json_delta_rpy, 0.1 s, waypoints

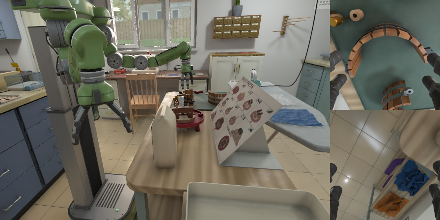R 394 -549 215, 0 0 -100, 84 55 0, 126, tips 18 -74 147, 18 74 147, -18 74 147, -18 -74 147. L 614 309 145, 10 -2 -99, 21 98 0, 114, tips 19 65 147, 18 -65 147, -18 -65 147, -18 65 146. Base. Camera 653 -985 462, -15 92 -37, 99 15 -3

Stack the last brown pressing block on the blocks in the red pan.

{"right": {"position": {"x": 0.1, "y": 0.6, "z": 1.3}, "rotation": {"roll": 0.3, "pitch": 0.0, "yaw": 0.2}, "index": {"index_x": 0.0, "index_y": -0.1, "index_z": 0.0}, "middle": {"middle_x": 0.0, "middle_y": -0.1, "middle_z": 0.0}}, "left": {"position": {"x": -0.5, "y": 0.5, "z": 0.4}, "rotation": {"roll": -0.2, "pitch": -0.2, "yaw": -0.1}, "grip": 0.90, "thumb": {"thumb_x": 0.0, "thumb_y": 0.1, "thumb_z": 0.0}, "ring": {"ring_x": 0.0, "ring_y": 0.1, "ring_z": 0.0}}, "base": {"forward": 1.2, "left": -11.6, "turn_left": 1.4}}
